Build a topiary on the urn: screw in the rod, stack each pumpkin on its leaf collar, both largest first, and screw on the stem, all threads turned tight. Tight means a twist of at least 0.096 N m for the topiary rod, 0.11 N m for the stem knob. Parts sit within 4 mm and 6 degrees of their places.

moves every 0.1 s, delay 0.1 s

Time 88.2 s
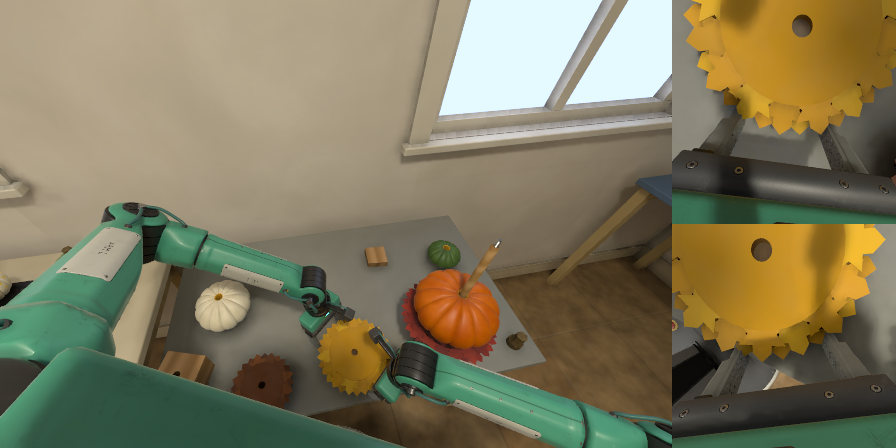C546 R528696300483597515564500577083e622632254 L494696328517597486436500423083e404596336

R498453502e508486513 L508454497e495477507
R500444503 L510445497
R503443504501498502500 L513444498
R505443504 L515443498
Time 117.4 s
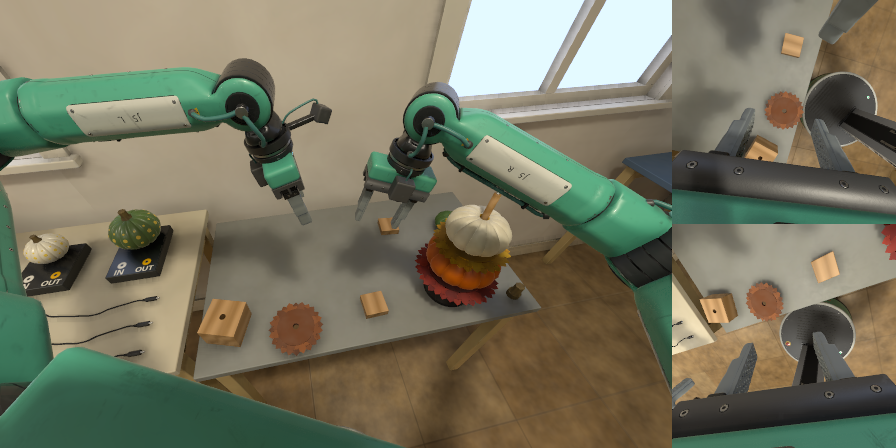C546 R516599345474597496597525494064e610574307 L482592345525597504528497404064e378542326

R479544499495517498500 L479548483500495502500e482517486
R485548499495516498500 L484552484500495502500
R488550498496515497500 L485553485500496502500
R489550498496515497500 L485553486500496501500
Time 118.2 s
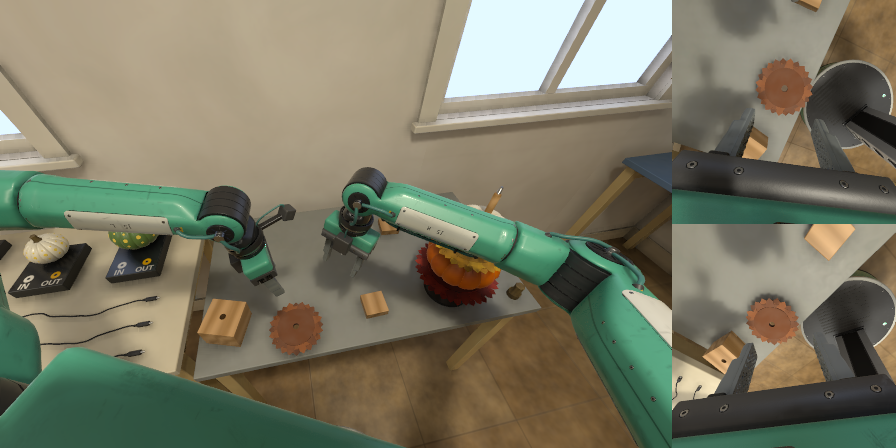C546 R500638344480598494584514448064e596592308 L466634332519598506541497409064e365560316

R488550498496515497500 L486553486500495501500e497522495
R488550498497515497500 L485554486500496501500e500521497
R488551497497515497500 L485553486500496501500
R489549498497515497500 L485552486501496501500
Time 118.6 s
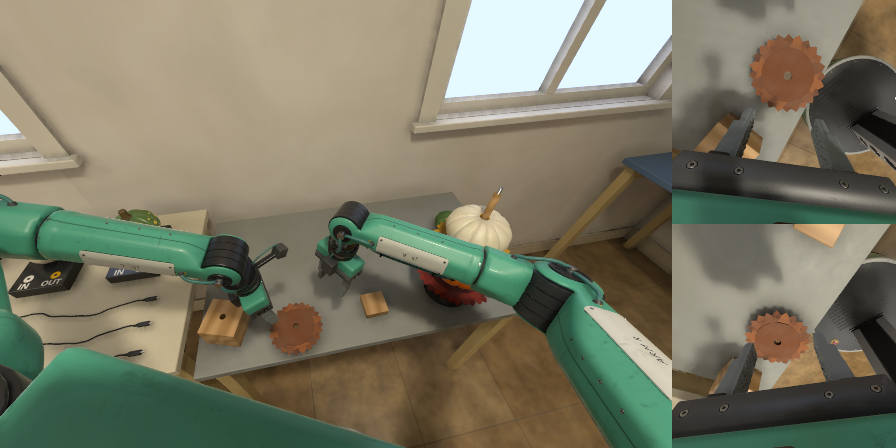C546 R495659344482598492571507430064e589604306 L459657326517598507546498411064e364568314

R489547498497515497500 L486549486501496501500
R491539499498512498500 L488542488500496501500
R494529498499509498500 L492530491500497501500e504513501
R497515499 L496516495e504505503
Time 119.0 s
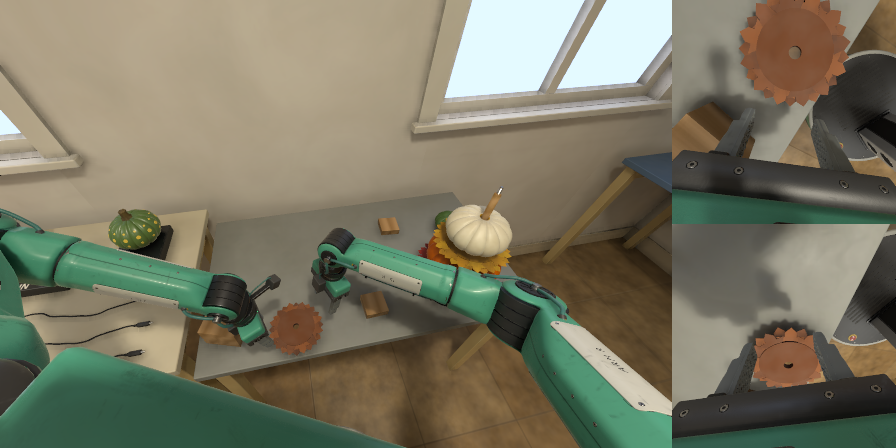C546 R491679343485598491556501417064e580613303 L453678321515598509552499414064e365577312

R500505499500502500500 Le502501502
L501499499
R501498499500500500500
R500498499
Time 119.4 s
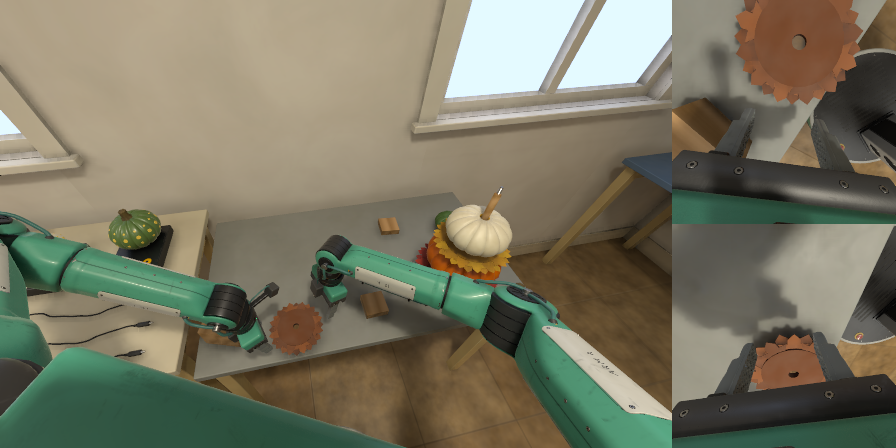C546 R490683343485598491552500414064e578615302 L452682320515598509553500415064e365579313

hold
R501503499 L501503499
R501510499 L501511498
R500519498 L502520498
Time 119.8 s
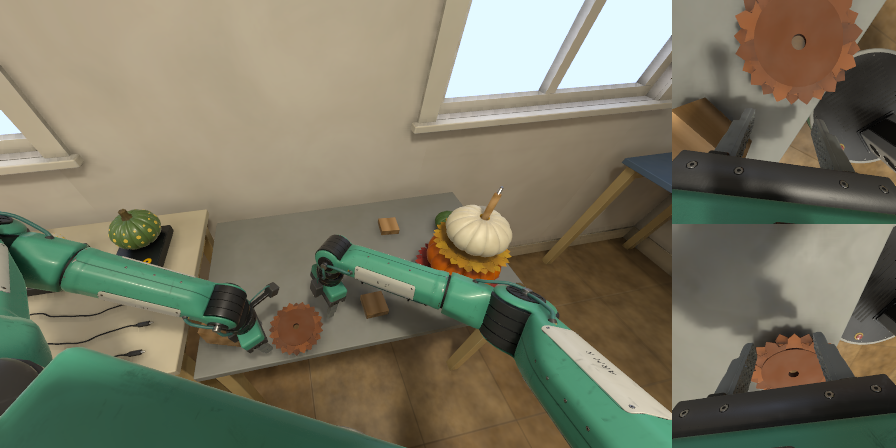C546 R490683343485599491552500415064e578615302 L452683320515598509553500415064e366579313

R498525497 L502527499
R496525496 L504526500
R495521495 L506522501
R494513495 L508513503
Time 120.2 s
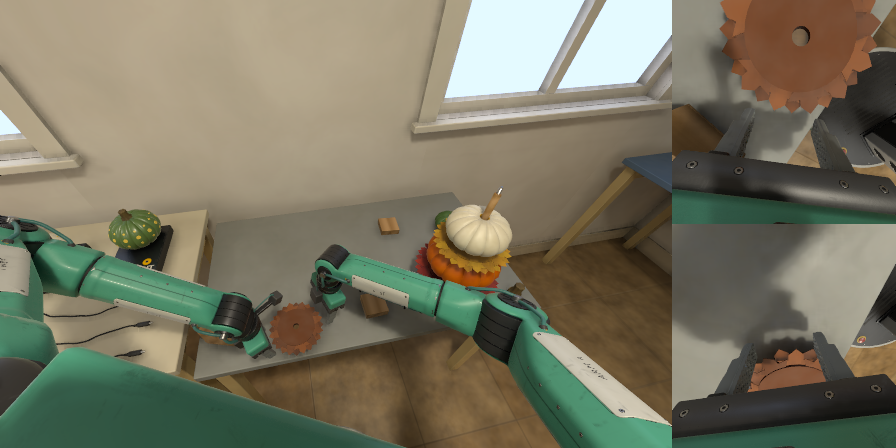C546 R489693343485598491552500415064e575618300 L453693320515599509553500415064e369585315

R493505494 L509505504e511503510
R493500494 L508500504
R494499495 L507499503
R493499496 L507498501501501500500
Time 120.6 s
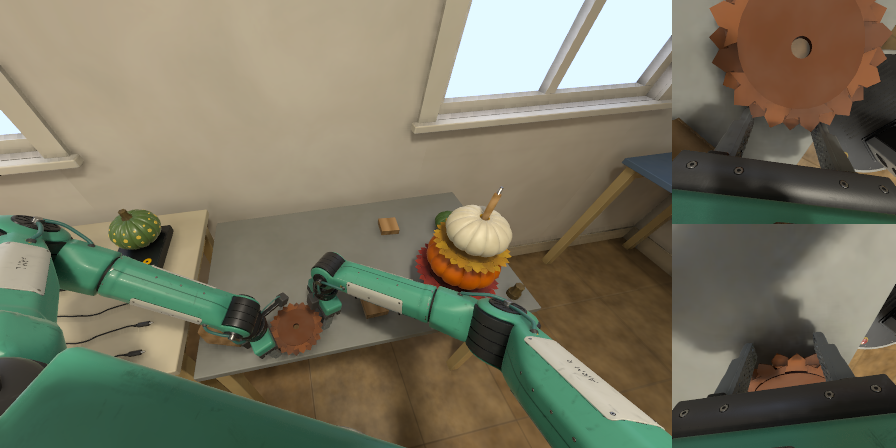C546 R487697341486599491552500415064e573620299 L456697321514599509553500415064e373587318

L507498501
R494498496
hold
hold
R494494497 L506494500
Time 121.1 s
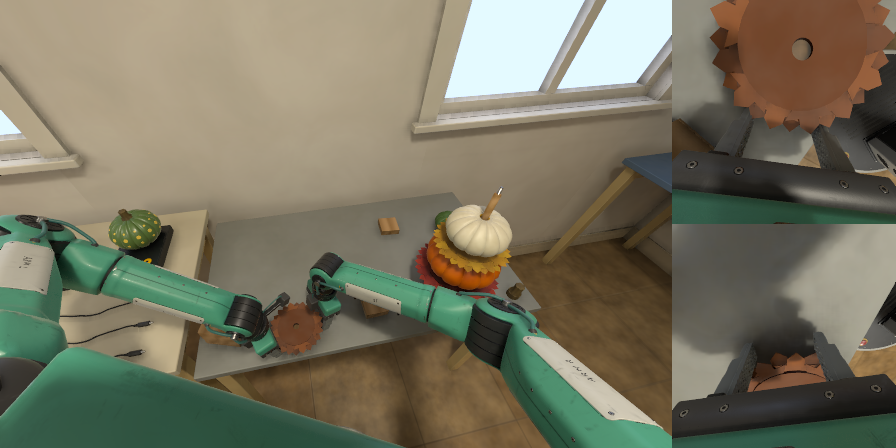C546 R486697341487599491552500415065e572620299 L456697322513599509553501415065e374588319

R495487497 L507487500
R499470498 L510470502
R506454500 L516454504
R516448503500502502500 L526448508500503498500e505478512
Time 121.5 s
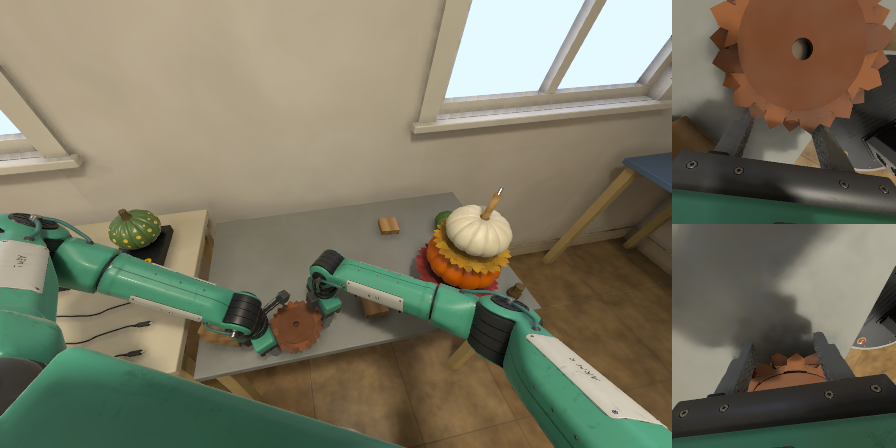C546 R487692341487599491553499415065e574618300 L457692322513599509553501415065e372586318

R526451506 L536451511500504498500
R532455507499503502500 L541455512500504499500
R534455508500503502500 L543454513500504499500
R533455507500503502500 L542455512501504498500
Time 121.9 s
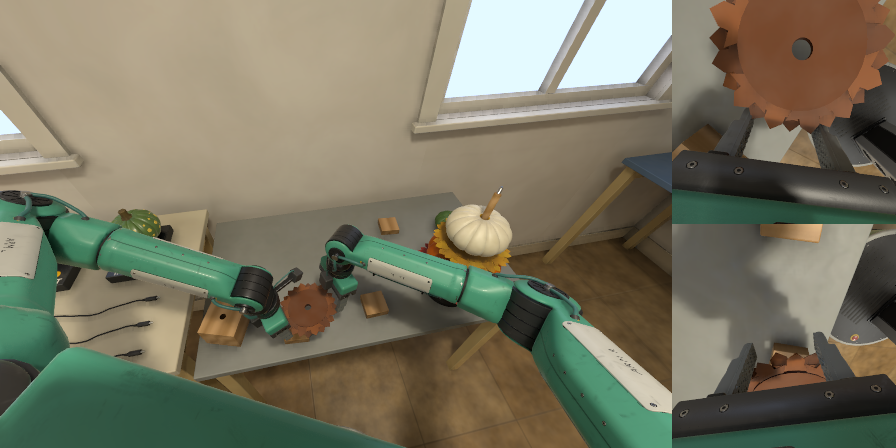C546 R498672344486599492550500414065e587610302 L467673326513599509551501414065e376578324

R533456507500503501500 L542455512501504498500e527482524
R533455507500503501500 L542455512500504498500e532478525
R533456508 L542455513500504499500
R534456508499503502500 L542456512501504499500
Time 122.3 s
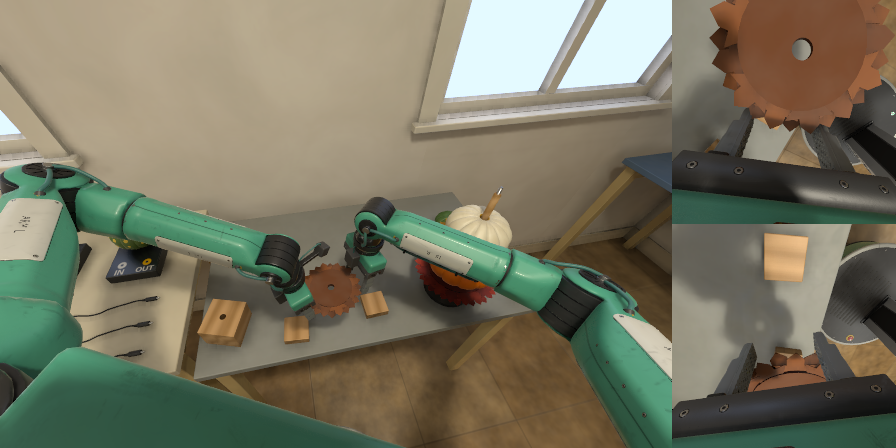C546 R514655349486599493547500412065e601601302 L482655331514599508548500413065e387571334

R534455508 L542455512501504498500
R533456507500503502500 L542455512500504498500
R533455508500503501500 L541455512500504498500
R534455508500503501500e510487499 L542455512500504499500e535476514
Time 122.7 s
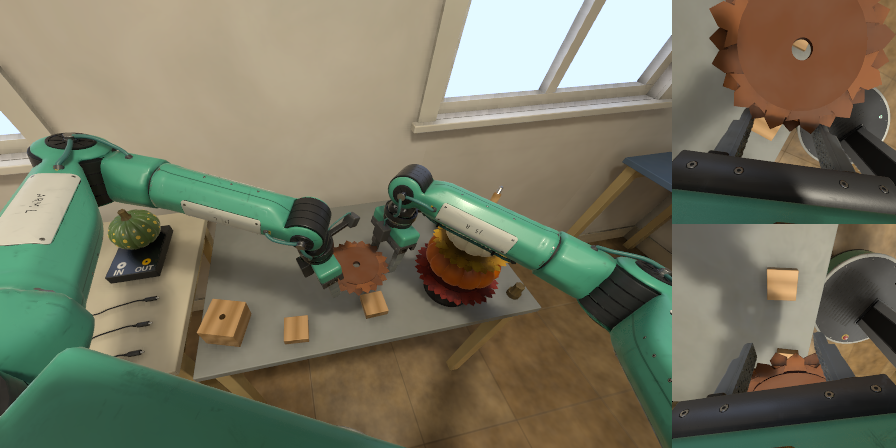C546 R529637353486599493545500410065e611592300 L497638337514599508546501411065e399563341

R534455508e518478495 L542455512501504499500
R534457508500503502500e520471495 L542455511501504498500
R533455508 L542455511500504498500
R533455508500503501500 L541454511500504498500
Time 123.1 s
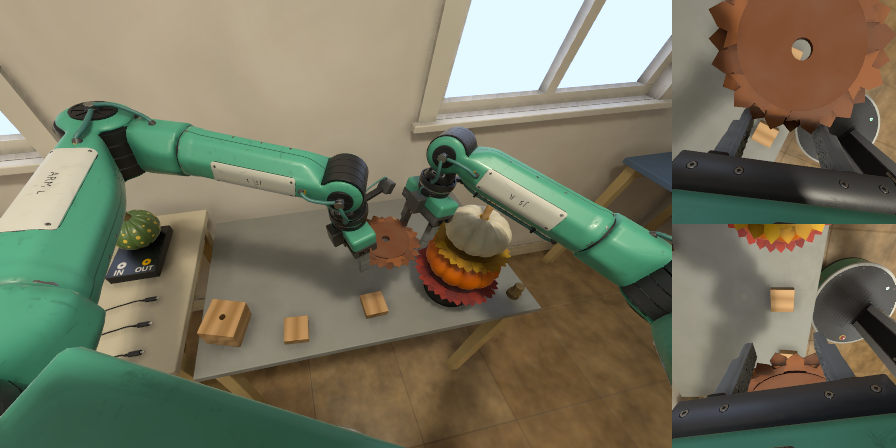C546 R545620357485599493542500409065e620582298 L513620342514599508543501410065e413554346

R533455508e514471495 L541455512501504498500
R535458509500503501500e514465495 L543457512501504499500
R537460510e514463493 L546460513500504499500
R541467511500502502500e513468491 L549466514500504498500
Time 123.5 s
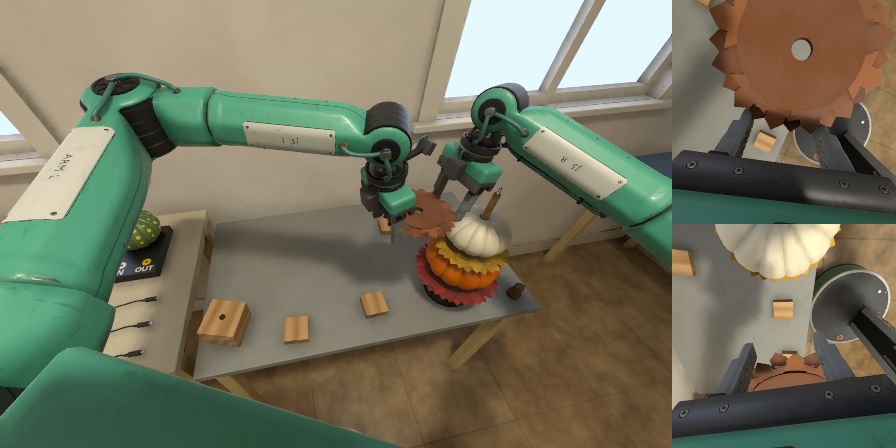C546 R561602362485599493539500408065e627570295 L528603348514599507540501408065e427545348

R544472513500503502500e511476491 L553473515
R547482513 L555482516501503498500
R548489514501502501500 L557488516500503499500
R549494515501502501500 L557493516500503499500
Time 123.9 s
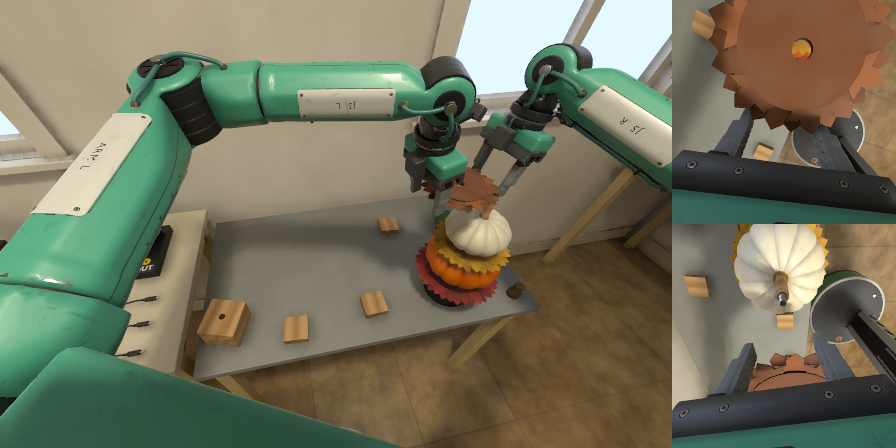C546 R581591368484599493537499407065e632559291 L548592354515599506537501407065e446540348

R547497514 L556497515
R538498511500502500500 L547499512501503498500
R527498508 L536499509
R510498504 L520498505
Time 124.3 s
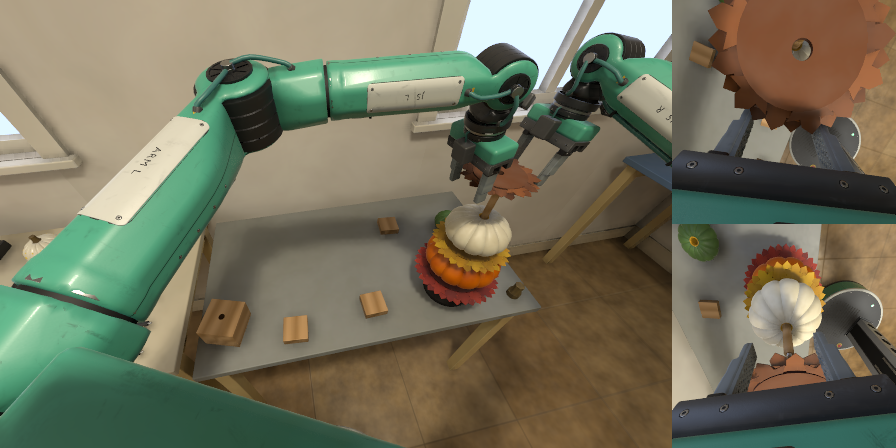C546 R602591374484599494535500406065e633557289 L568591361514599506535500406065e468541344

R499498501
hold
hold
hold
